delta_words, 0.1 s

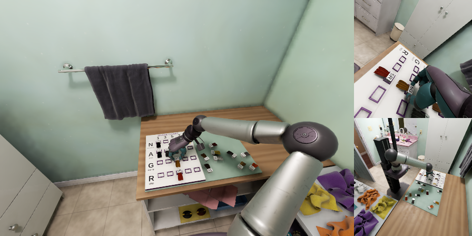R -1 599 441, 0 100 0, -99 0 -16, 12, tips 15 28 123, 15 65 125, 7 45 63, -10 43 56, -22 42 51. Base. Camera 639, 0 61 80, 100 0 0

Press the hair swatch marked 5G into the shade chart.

R right 5 up 21 near 2 tipaway 0 open 2t500499500i500501500m500500500r500500500l501500501 B500500500
